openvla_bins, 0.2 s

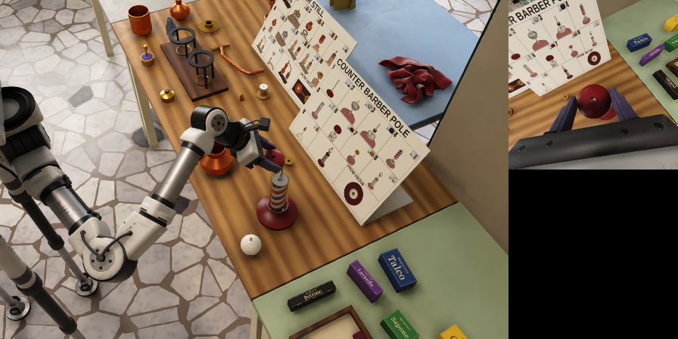R 47 -30 1189, 66 35 67, 18 79 -59, 59. Base. Camera 1180, 2 -60 -80

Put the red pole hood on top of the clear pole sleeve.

137 136 130 128 128 128 114 128 128 128
